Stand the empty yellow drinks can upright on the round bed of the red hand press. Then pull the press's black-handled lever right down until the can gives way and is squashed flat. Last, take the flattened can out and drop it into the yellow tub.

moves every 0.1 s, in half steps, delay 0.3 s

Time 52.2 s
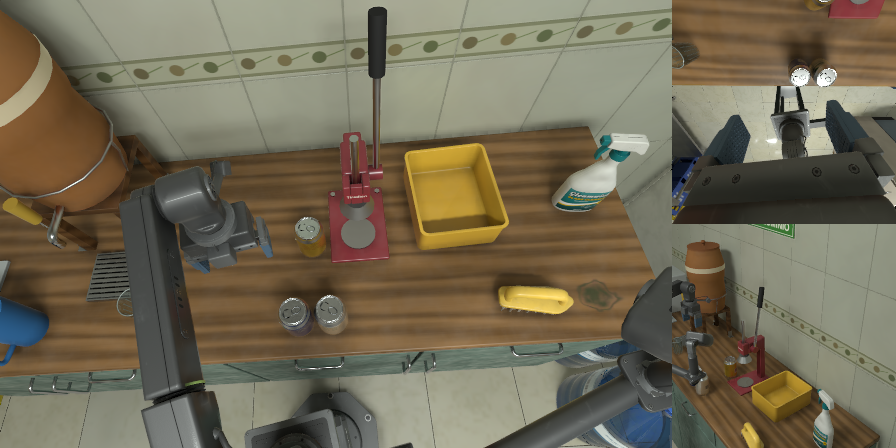C563 R450646311500600500597500523094

hold
R501506503503500503500
R504514508507502505500
R508528518513502511500
R513544528522502516500
R517558536529504521500
R519568543534506525500
R518572545537508526500
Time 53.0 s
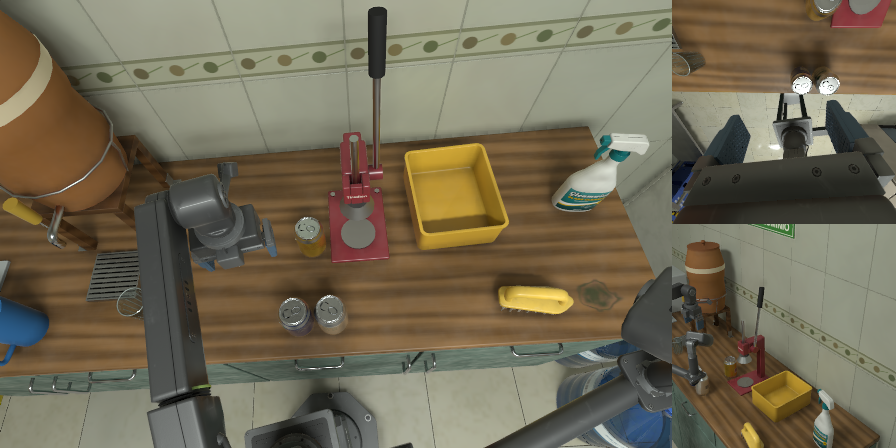C563 R451650314494600507597504522094

R516574544540510525500
R510572542541512523500
R507570541542516519500
R503566539541520515500
R496562539538524512500
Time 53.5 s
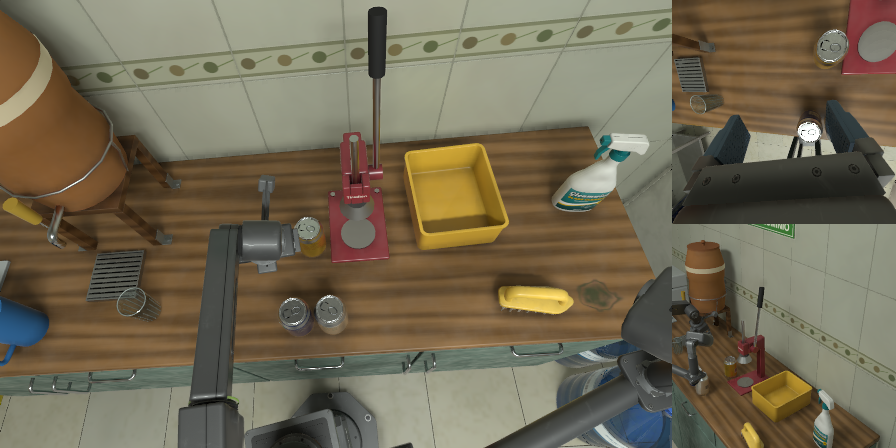C563 R455668325475589539596519519094

R489556536536528507500
R486552533535532502500
R488548528532534499500
R491548524531536496500
R494544521530538494500
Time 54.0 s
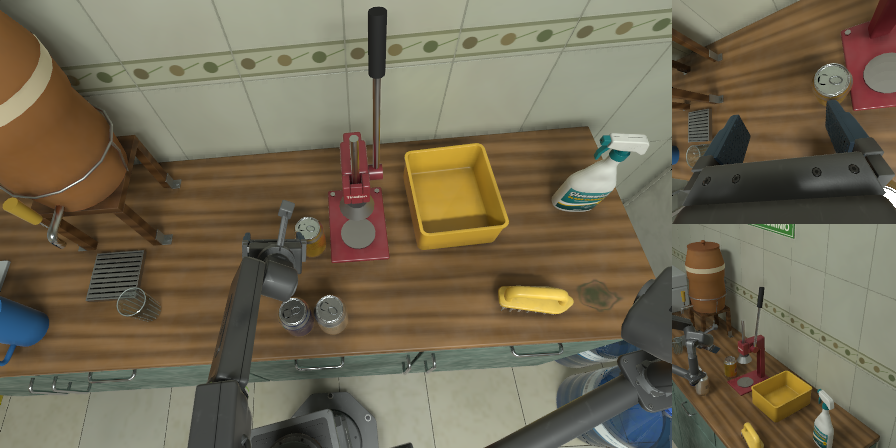C563 R454685335478566572597524507094

R498540516527540491500
R501534509520542486500
R501528504517542483500
R501522503513542481500
R503520499509542482497
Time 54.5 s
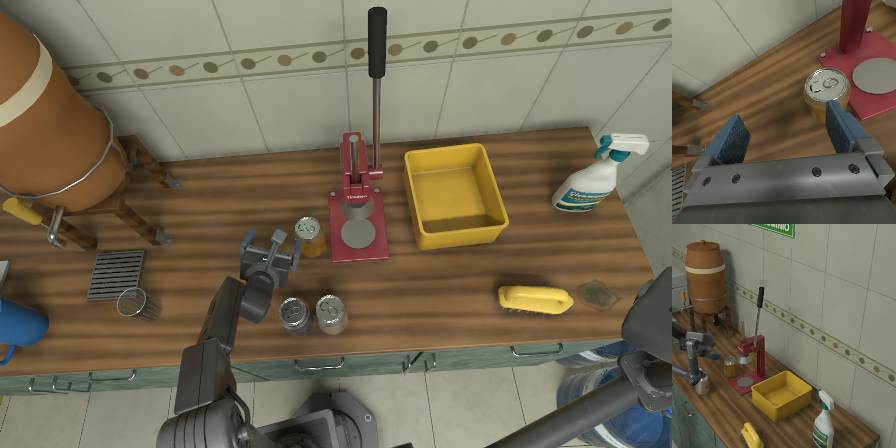C563 R453697340510545589596520479094

R506520496505544481500
R508520495503544480500
R515520499502540482500
R525520507502536484500
R531518513500526489500
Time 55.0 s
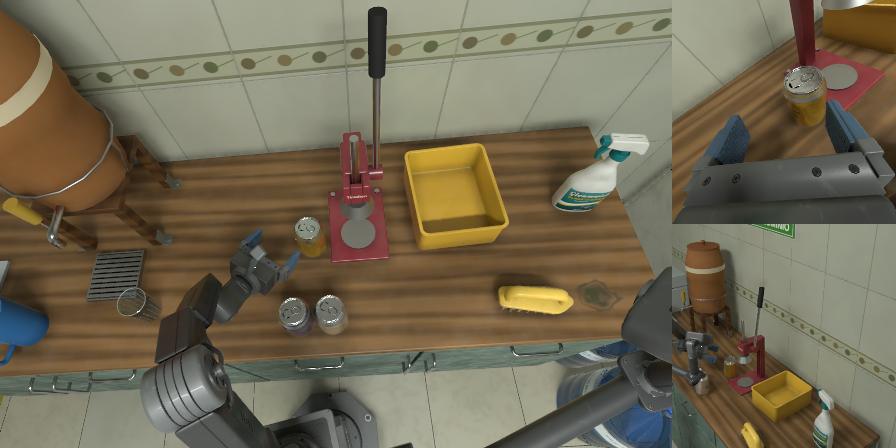C563 R454703340550533580583507445094

R529512519499512496500
R520506516
hold
R501500503
hold
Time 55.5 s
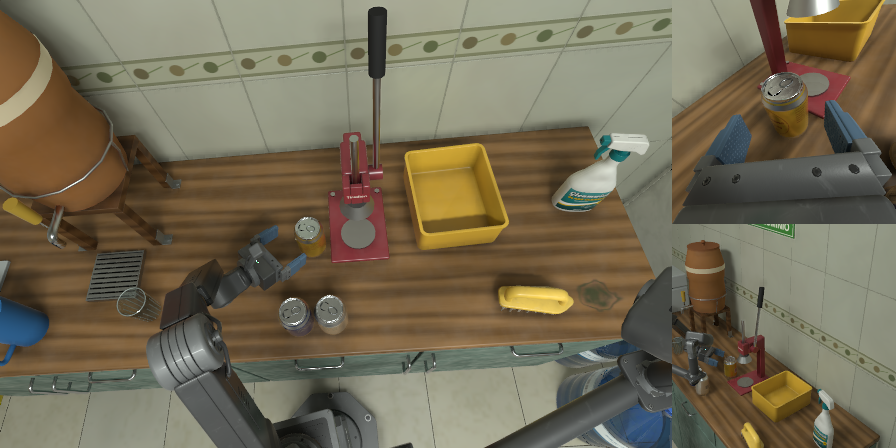C563 R460707343570526566568500427091

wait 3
R506502506500500500497
R514504514500500500496
R525508524
R533510531
R535512532500500500497
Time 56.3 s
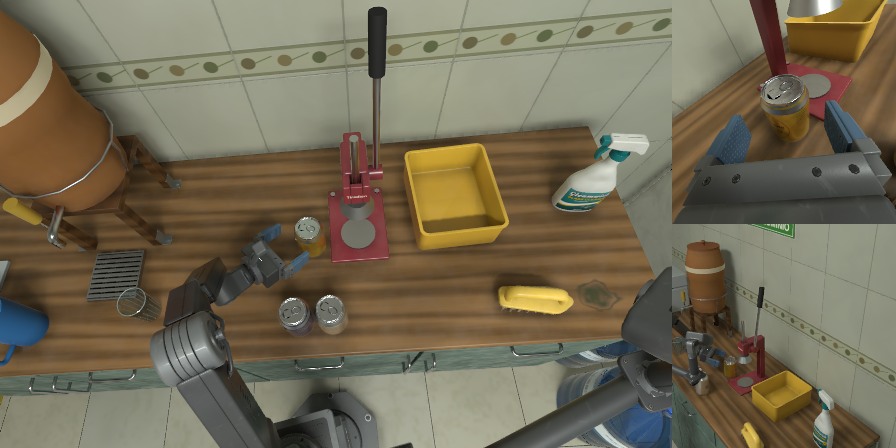C563 R462707344570526566569500427091

R528508527
R521506518500500500497
R516504514
R507502509500500500497
hold
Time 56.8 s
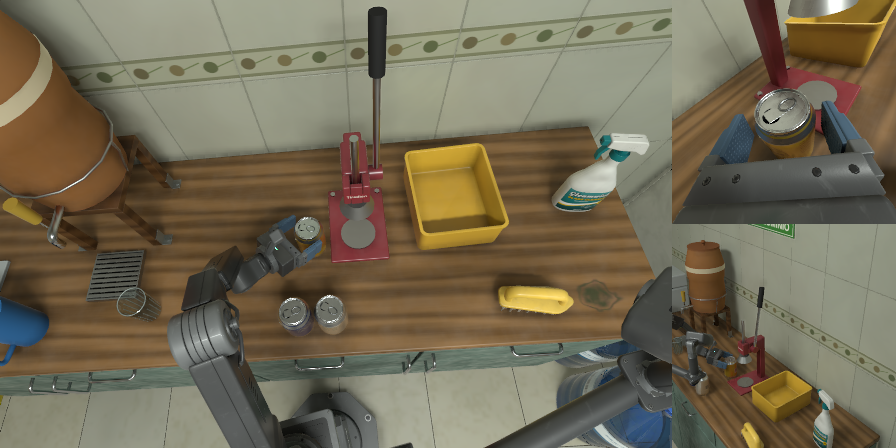C563 R469710351570526566569500427081

R500500500500500500497
hold
R501500498500500500497
hold
R500500500500500500497
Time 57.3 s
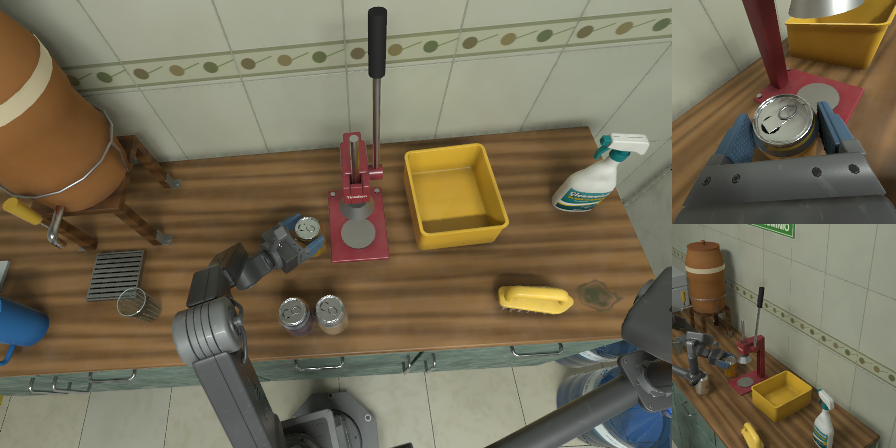C563 R471710353570526566569500427075

hold
hold
R500492500
R500482500
R506468500500502500500
R516462504500506500500
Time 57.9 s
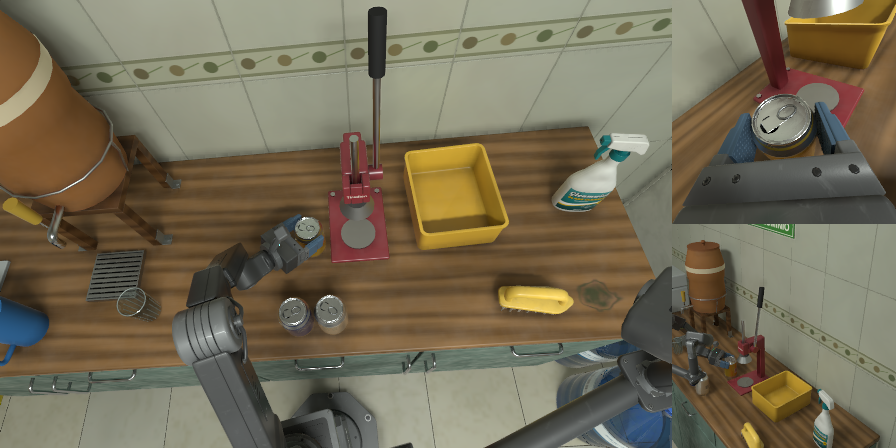C563 R471710353570526566569500427070

R530472506500510500500
R537488509500512500500
R533500508501510498500
R524506504501508498500
R512504502
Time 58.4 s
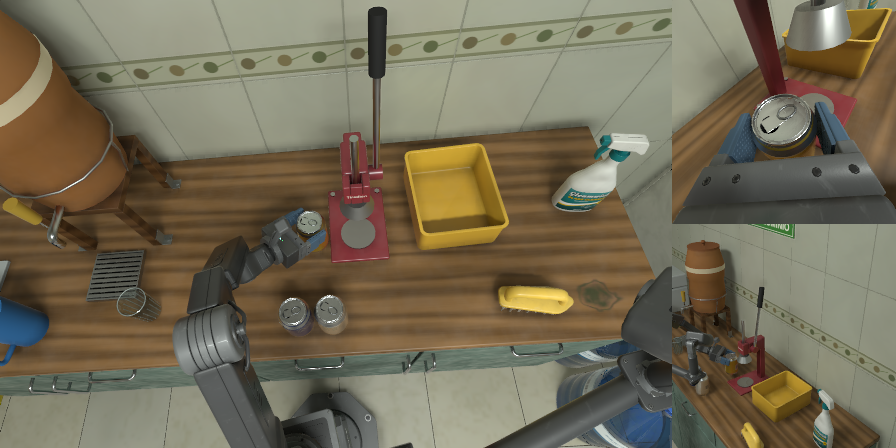C563 R474703353573526563566500425070

hold
R500500500
hold
hold
R510500502
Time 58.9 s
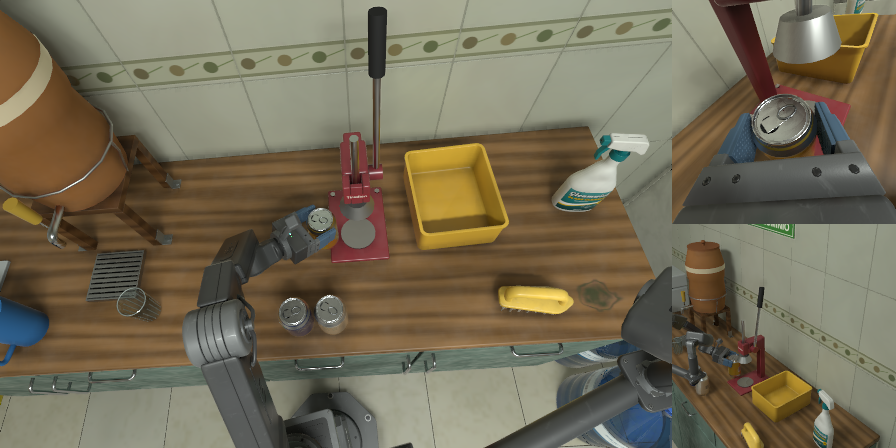C563 R479704354577526559561500421070

R521500506
R541500511
R555502513
R561502514
R559500513
R549500511
R535500508
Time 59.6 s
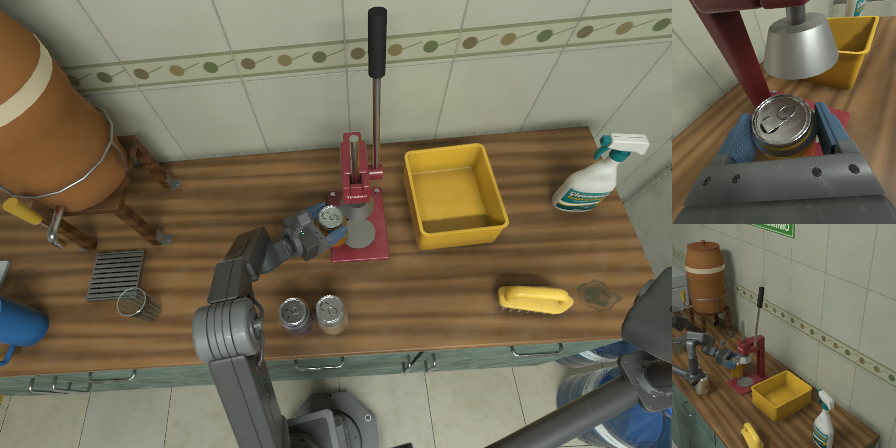C563 R487704356576525559561500421070

R526502505
R519504505
R514508503
R508510503500500500521
R502508501
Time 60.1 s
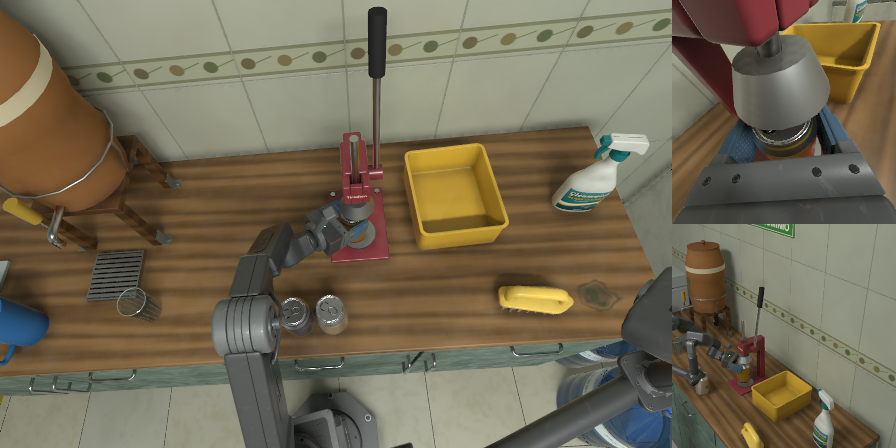C563 R499704359576526559561500421070

hold
hold
hold
R500500500
hold
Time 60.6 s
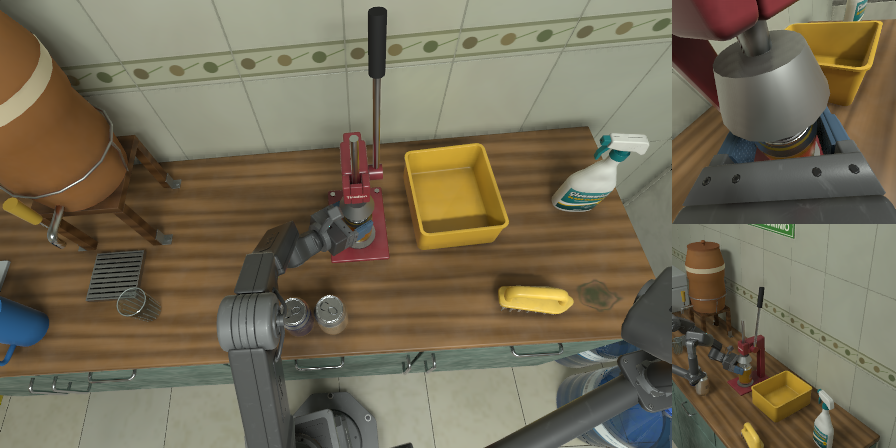C563 R501705359576525559561500421070

hold
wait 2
R488498491
R475496480
R460494471
R453486464
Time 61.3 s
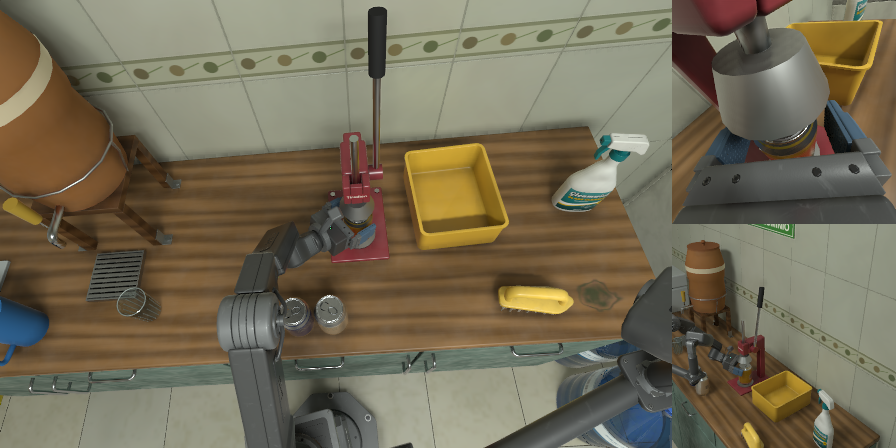C563 R501706359576526559561500421091

R458462468500502500500
R472434477501502498500
R485408488502504494500
R493390495502504494464
R502380501502504494500
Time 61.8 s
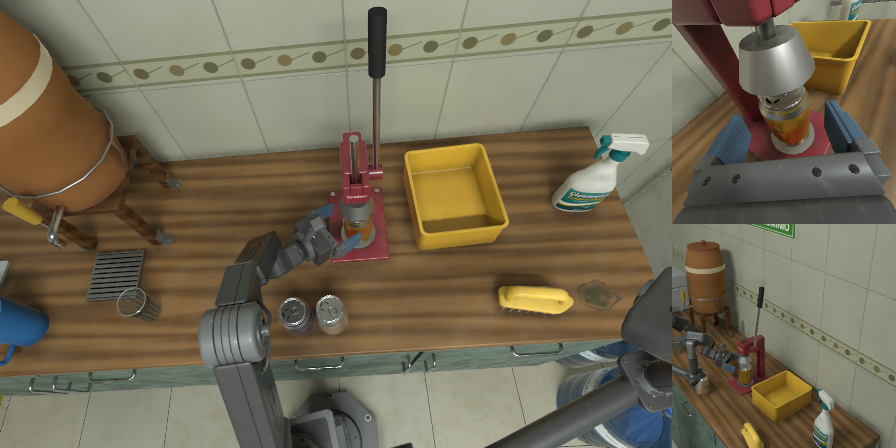C563 R491702352577526559561500421091

R509378505500504494500
R512378509501504492500
R513380511501502492500
R516382514501502492500
R521382518499504491500
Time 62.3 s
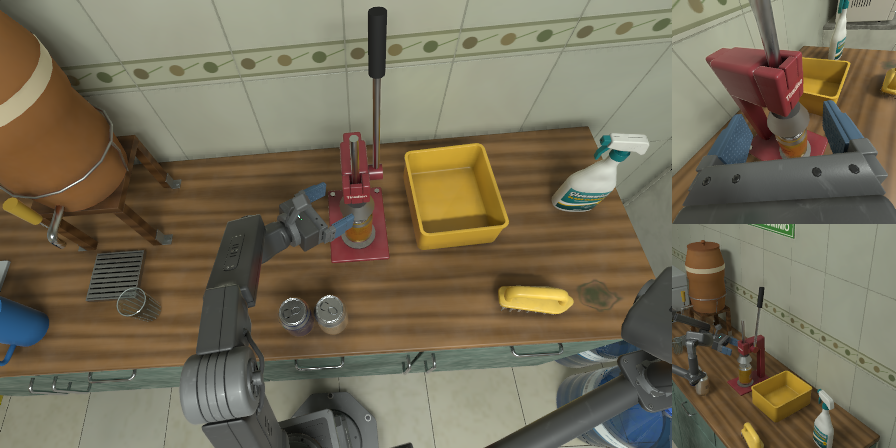C563 R490673351580521557558498419083

R523382523499504491500
R526384528499502491500
R527388537499502491500
R525394547499502491500
R526400556499502491500
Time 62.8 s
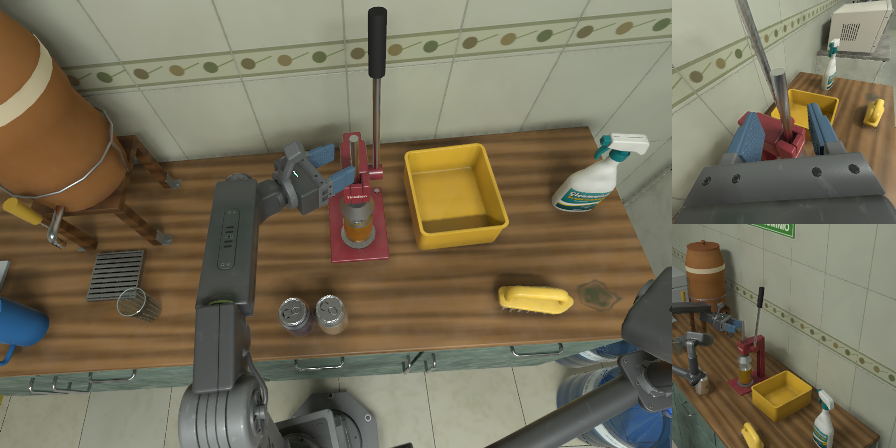C563 R495642355583516554556493417055

R528406563499500491500
R534426564499498491500
R540448559500498494500
R546476549
R544494537
